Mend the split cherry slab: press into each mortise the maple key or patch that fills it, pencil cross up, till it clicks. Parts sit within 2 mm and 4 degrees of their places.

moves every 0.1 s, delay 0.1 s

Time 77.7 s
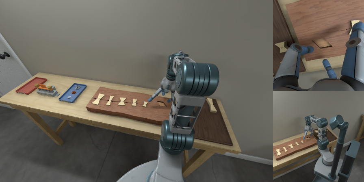C543 R555643391499600501471499596047t500467657i624500639m500533657r376500639e546555323

R530500505500518499500
R531500504500519500500
R531500504500519500500
R530500504500518500500
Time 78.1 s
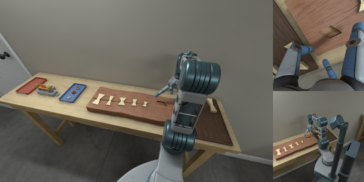C543 R568643393500600501498499600047t500467657i624500639m500533657r376500639e550556327

R530500505500518500500
R530500505500518500500
R530500505500518499500
R530501505500519499500
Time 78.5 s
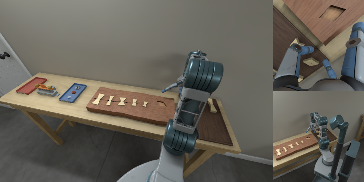C543 R581643395500600501525499597047t500467657i624500639m500533657r376500639e555557331

R530502504500519500500
R530503504500518500500
R529505504500517500500
R523510504500515500500
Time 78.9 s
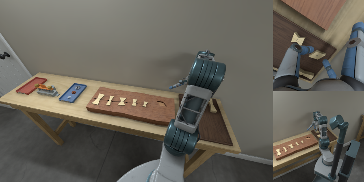C543 R593643397500600500550500587047t500467657i624500639m500533657r376500639e562560336

R516513503500511500500
R508509501
R502503500501502499500
hold
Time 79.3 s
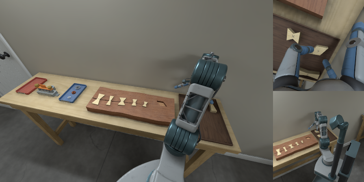C543 R599648398500600500561500579047t500467657i624500639m500533657r376500639e564562338

hold
R500506500499499500500
R500513500
R500518500500499500500
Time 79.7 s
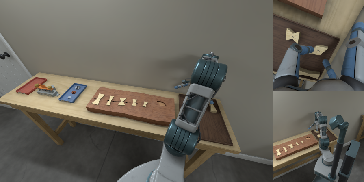C543 R599649398500600500561500579047t500467657i624500639m500533657r376500639e565562339

R500518500
R500515500
R500511500
R500506500
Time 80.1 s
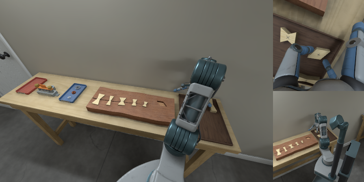C543 R599656398500600500561500580047t500467657i624500639m500533657r376500639e565564341

R500502500
hold
hold
Rt500505500m500495500
hold
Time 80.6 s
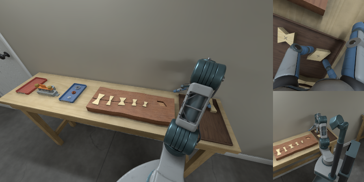C543 R599657398500600500561500580046t500468657i624500639m500532657r376500639e565564341

Rt500505500
Rt500505500m500495500
Rt500505500m500495500
Rt500501500m500499500
Rt500507496i499500501m500488494r501500501
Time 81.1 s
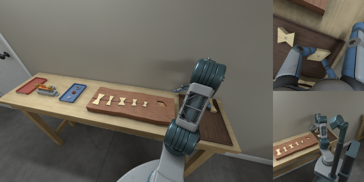C543 R599657398500600500561500580036t500473658i624500639m500528658r376500639e566564341

Rt500515492i496500504m500477488r504500504
Rt500519490i493500506m500470484r507500506
Ri493500506r507500506
R500496500i493500506r507500506
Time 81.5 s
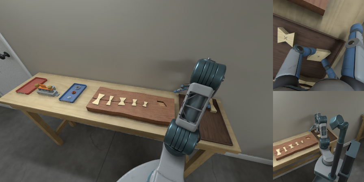C543 R599657398500600500561500580033t500475656i617500644m500527657r383500644e565564341

R500488500i493500505m500471484r507500505
R500482500i494500505r506500505
R500481499
R500485500i494500504r506500504
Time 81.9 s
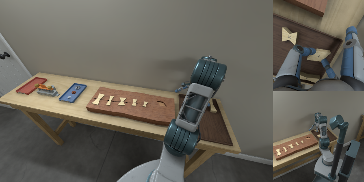C543 R599651398500600500561500580033t500475656i611500649m500527657r389500649e564562339

Ri497500502r502500502
R500498500
Ri499500501r501500500
Rr499500500
R497496499500499500500
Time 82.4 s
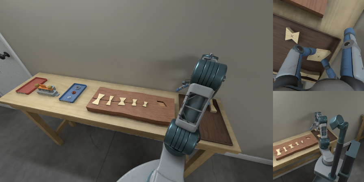C543 R599649398500600500561500580033t500475656i608500651m500527657r392500651e564562339

R491489498500496500500i501500499r503500502
R480485496500494500500t500517492r501500500
R469488493500492500500
R459493491500490500500r501500500
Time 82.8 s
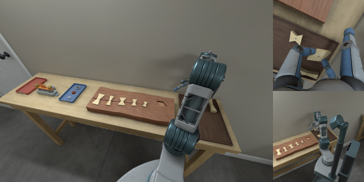C543 R592644396500600500554499584033t500475656i608500651m500527657r393500651e559559335

R452497489500489500500r505500503e477489479
R448499488500488500500r507500504
R448499487500488501500
R447499488500488501500
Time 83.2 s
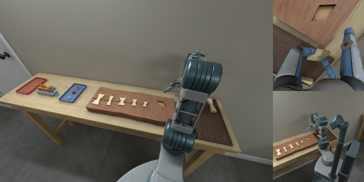C543 R571643391501600501539499592033t500475656i608500651m500527657r398500654e549555326

R449500488500488501500
R455501489500490501500
R462501491500491501500r502500501
R471503494500494500500
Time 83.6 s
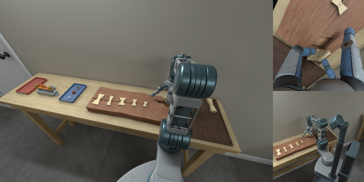C543 R551644387500600502524498597033t500475656i608500651m500526657r400500655e541554319

R479504495500497500500
R488504497
R495502499500499501500
hold
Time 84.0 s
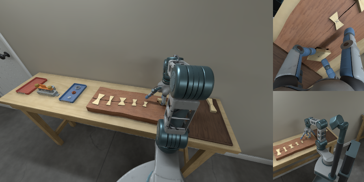C543 R545645385500600502521498598033t500475656i608500651m500526657r401500655e539554317

hold
hold
R500503499500501500500
R500505499
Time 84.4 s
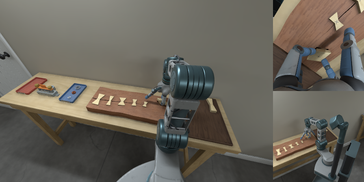C543 R545646385499600502522498598033t500475656i608500651m500526657r401500655e539554317

R500506500
R500506500
R500506500
R500505500
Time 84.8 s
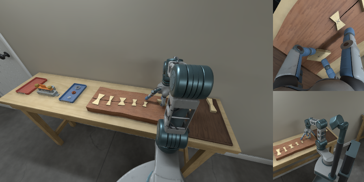C543 R545648385499600502522498598033t500475656i608500651m500526657r401500655e539554318

R500504500
hold
hold
hold
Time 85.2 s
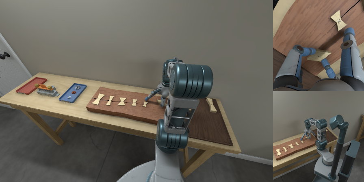C543 R545649385499600502522498598033t500475656i608500651m500526657r401500655e539554319

Rt500509497m500484493
Rt500499500m500499500
Rt500498500m500502500
Rt500496500m500504500
hold
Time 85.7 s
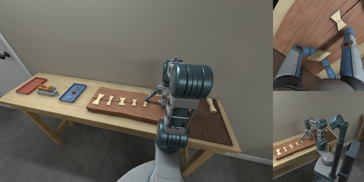C543 R545649385499600502522498598038t500472657i608500651m500529657r401500655e539554319

hold
Rt500498500i508500495m500502500r488500493
Rr486500492
R500496500i507500495r486500491
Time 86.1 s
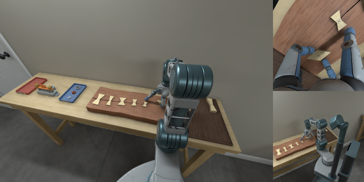C543 R545649385499600502522498598043t500469657i613500647m500531657r393500651e539554319

R500490501t500499500i506500495m500501500r488500492
R501489505t500499500i506500495r491500493
R502493511i506500495m500501500r491500493
R504497516499500499500t500499501i506500495r494500494
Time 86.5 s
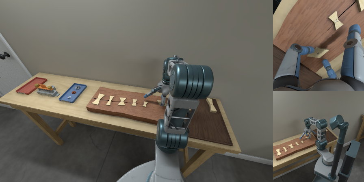C543 R546645388499600502522498598045t500468657i620500642m500532657r381500642e539554319

R504499517
R503501514500500500500
R502503509
R502505505i501500499r499500499
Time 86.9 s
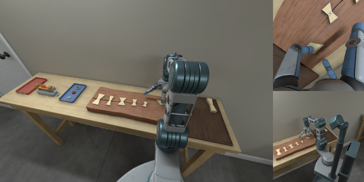C543 R547646393500600501522499598047t500467658i623500639m500533657r377500639e540555325

R500508502
R500509500
R500511500
R500513501t500498501
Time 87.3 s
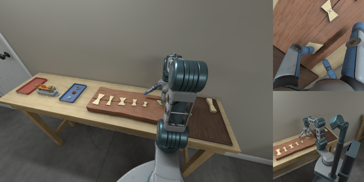C543 R547648394500600501522499598045t500469656i624500638m500533657r376500639e540555328

hold
Rt500496502
hold
Rt500495503
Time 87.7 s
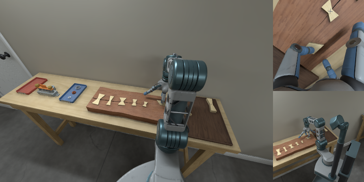C543 R547648394500600500522500598045t500469656i624500638m500533657r376500639e540555329

R500505501t500480503m500513500
R500494501t500464502m500525500
R499481498t500448498m500534500
R498466493t500464497
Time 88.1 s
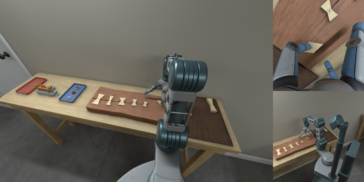C543 R547644393500600500522500598098t500436658i624500638m500553658r376500639e540555325

R495465481t500492499
R490474465t500508501
R486483453t500510502m500502500
R485488449t500506501
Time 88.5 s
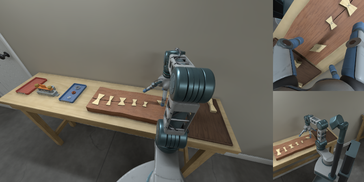C543 R543633381500600502522498598120t500429657i624500638m500568657r376500639e537554309

R486492452
R488493457t500501500
R490494464e501512464
R492496472
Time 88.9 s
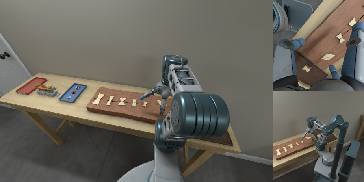C543 R538630362500600503522497598118t500432658i624500638m500568658r376500639e536559289

R495498482
R497499492
hold
hold
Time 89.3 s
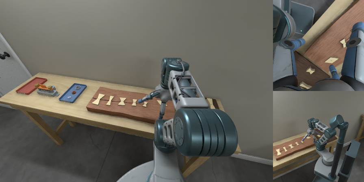C543 R537629358500600502522498598118t500432658i624500638m500568658r376500639e536561284

hold
hold
hold
hold
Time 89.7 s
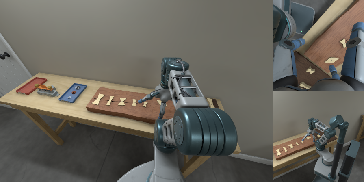C543 R537629358500600502522499598118t500432658i624500638m500568658r376500639e536561284

hold
hold
hold
hold
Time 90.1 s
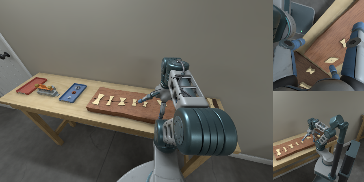C543 R537629358500600502522498598118t500432658i624500638m500568658r376500639e536561285

done
